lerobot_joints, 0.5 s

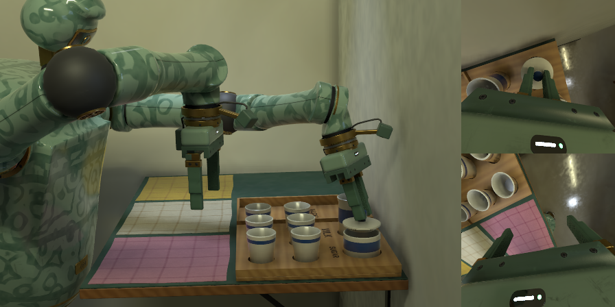R joints 132 32 -101 112 -100 103 -134, 457 -106 167, 0 0 -100, 0 -100 0, 110. L joints 102 -1 -71 43 97 -99 52, 721 20 101, 30 -10 -95, -34 -94 -1, 19. Torso joints 193. Base. Camera 734 -1165 467, -21 96 -21, 98 20 -4
{"right_j1.pos": 131.7, "right_j2.pos": 31.7, "right_j3.pos": -100.7, "right_j4.pos": 112.4, "right_j5.pos": -100.0, "right_j6.pos": 102.7, "right_j7.pos": -134.4, "right_grip.pos": 100, "left_j1.pos": 101.5, "left_j2.pos": -0.8, "left_j3.pos": -71.4, "left_j4.pos": 42.9, "left_j5.pos": 96.7, "left_j6.pos": -99.4, "left_j7.pos": 52.3, "left_grip.pos": 17, "t1.pos": 193.5, "forward.pos": 0.0, "left.pos": 0.0, "turn_left.pos": 0.0}

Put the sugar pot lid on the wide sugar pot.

{"right_j1.pos": 131.7, "right_j2.pos": 31.7, "right_j3.pos": -100.7, "right_j4.pos": 112.4, "right_j5.pos": -100.0, "right_j6.pos": 102.7, "right_j7.pos": -134.4, "right_grip.pos": 100, "left_j1.pos": 100.5, "left_j2.pos": -0.6, "left_j3.pos": -71.6, "left_j4.pos": 43.6, "left_j5.pos": 95.8, "left_j6.pos": -98.5, "left_j7.pos": 52.4, "left_grip.pos": 14, "t1.pos": 193.5, "forward.pos": 0.0, "left.pos": 0.0, "turn_left.pos": 0.0}
